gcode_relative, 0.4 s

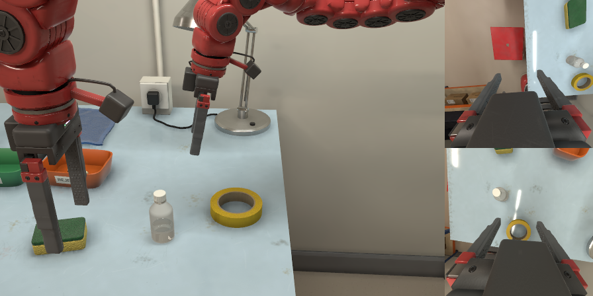R 571 -146 186, 19 3 -98, 10 -100 -1, 80. L 683 202 255, 0 0 -100, 0 -100 0, 80. Camera 470 621 589, 6 -87 -48, -100 -6 0

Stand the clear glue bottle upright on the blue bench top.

T1 G91 G1 X26.2 Y54.4 Z-40.5 A0.4 B-6.1 C3.5 S80.0
T2 G91 G1 X0.0 Y0.1 Z0.0
